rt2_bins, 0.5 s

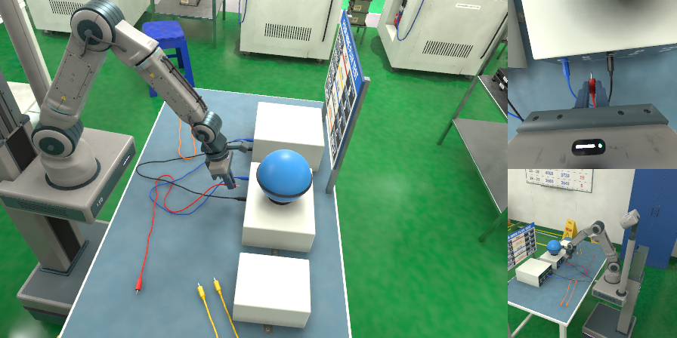R 569 42 68, 32 2 -95, 8 -100 1, 11. Base. Camera 714 -714 904, -7 71 -71, 98 18 7

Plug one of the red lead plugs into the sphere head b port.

0 137 132 118 128 128 130 254 128 128 128
